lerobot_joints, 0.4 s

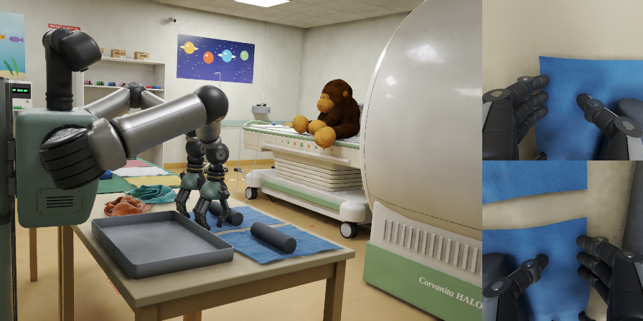R joints 113 -6 -116 80 -65 29 -10, 515 82 819, -3 0 -100, -99 -13 3, 36, tips 0 -28 145, 23 26 146, 0 26 147, -23 27 146. L joints 122 39 -127 111 -67 19 -16, 496 232 818, -3 -1 -100, 99 12 -3, 36, tips 0 27 144, 23 -26 147, 0 -26 147, -23 -26 146. Torso joints 573. Base. Camera 14 -1174 1233, 42 89 -15, 91 -42 5
{"right_j1.pos": 113.4, "right_j2.pos": -6.4, "right_j3.pos": -116.0, "right_j4.pos": 80.2, "right_j5.pos": -65.3, "right_j6.pos": 29.2, "right_j7.pos": -9.9, "right_grip.pos": 28, "right_thumb_x.pos": 0.0, "right_thumb_y.pos": -27.6, "right_thumb_z.pos": 144.6, "right_index_x.pos": 23.0, "right_index_y.pos": 26.0, "right_index_z.pos": 146.4, "right_middle_x.pos": 0.0, "right_middle_y.pos": 25.9, "right_middle_z.pos": 146.7, "right_ring_x.pos": -23.0, "right_ring_y.pos": 26.5, "right_ring_z.pos": 146.3, "left_j1.pos": 122.2, "left_j2.pos": 39.2, "left_j3.pos": -127.3, "left_j4.pos": 111.0, "left_j5.pos": -67.1, "left_j6.pos": 18.9, "left_j7.pos": -15.8, "left_grip.pos": 28, "left_thumb_x.pos": 0.0, "left_thumb_y.pos": 27.3, "left_thumb_z.pos": 144.3, "left_index_x.pos": 23.0, "left_index_y.pos": -25.5, "left_index_z.pos": 146.5, "left_middle_x.pos": 0.0, "left_middle_y.pos": -25.9, "left_middle_z.pos": 146.6, "left_ring_x.pos": -23.0, "left_ring_y.pos": -26.0, "left_ring_z.pos": 146.4, "t1.pos": 572.9, "forward.pos": 0.0, "left.pos": 0.0, "turn_left.pos": 0.0}

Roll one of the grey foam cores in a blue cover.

{"right_j1.pos": 113.2, "right_j2.pos": -6.5, "right_j3.pos": -116.1, "right_j4.pos": 80.0, "right_j5.pos": -65.3, "right_j6.pos": 29.5, "right_j7.pos": -10.1, "right_grip.pos": 20, "right_thumb_x.pos": 0.0, "right_thumb_y.pos": -23.0, "right_thumb_z.pos": 144.5, "right_index_x.pos": 23.0, "right_index_y.pos": 19.9, "right_index_z.pos": 146.4, "right_middle_x.pos": 0.0, "right_middle_y.pos": 19.2, "right_middle_z.pos": 146.7, "right_ring_x.pos": -23.0, "right_ring_y.pos": 21.3, "right_ring_z.pos": 146.3, "left_j1.pos": 122.1, "left_j2.pos": 39.0, "left_j3.pos": -127.3, "left_j4.pos": 110.6, "left_j5.pos": -67.3, "left_j6.pos": 19.5, "left_j7.pos": -16.0, "left_grip.pos": 21, "left_thumb_x.pos": 0.0, "left_thumb_y.pos": 23.3, "left_thumb_z.pos": 145.3, "left_index_x.pos": 23.0, "left_index_y.pos": -19.5, "left_index_z.pos": 146.5, "left_middle_x.pos": 0.0, "left_middle_y.pos": -19.9, "left_middle_z.pos": 146.6, "left_ring_x.pos": -23.0, "left_ring_y.pos": -20.0, "left_ring_z.pos": 146.4, "t1.pos": 572.2, "forward.pos": 0.0, "left.pos": 0.0, "turn_left.pos": 0.0}
